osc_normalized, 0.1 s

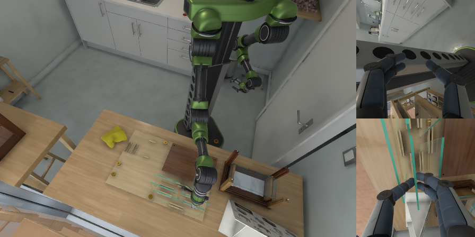R 697 -459 1022, -5 4 -100, -77 63 6, 0, tips 0 -8 144, 12 7 146, -12 7 146. L -12 188 953, -84 -21 -50, 42 33 -84, 41, tips 0 30 146, 12 -29 146, -12 -29 147. Base. Camera 815 -663 2038, -50 24 -83, 34 94 6

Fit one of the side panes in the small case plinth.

[0.001, -0.002, 0.097, 0.000, 0.000, 0.000, 1.00, 0.000, 0.000, 0.000, 0.000, 0.000, 0.000, 0.000, 0.000, 0.000, 0.000, 0.000, 0.000, 0.000, 0.000, 0.000, 0.35, 0.000, 0.000, 0.000, 0.000, 0.000, 0.000, 0.000, 0.000, 0.000, 0.000, 0.000, 0.000]
